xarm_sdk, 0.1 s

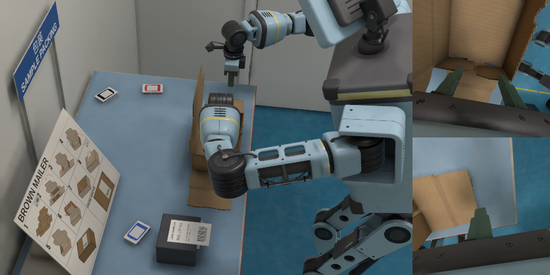R 510 -292 66, -1 0 -100, 18 -98 0, 0. L 444 84 80, -2 -2 -100, -99 -17 2, 69. Base. Camera 122 1396 1435, 20 -70 -69, -95 -30 3
right.set_servo_cartesian([510.2, -292.3, 66.4, -179.9, 0.3, 10.4])
right.set_gripper_position(0)
left.set_servo_cartesian([443.9, 84.4, 79.7, 178.7, -0.7, -80.4])
left.set_gripper_position(535)
base.move(0.0, 0.0, 0.0)

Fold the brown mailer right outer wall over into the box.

right.set_servo_cartesian([520.1, -294.4, 31.5, -179.9, 0.4, 10.5])
left.set_servo_cartesian([447.5, 87.9, 64.8, 179.1, -0.1, -80.4])
left.set_gripper_position(614)
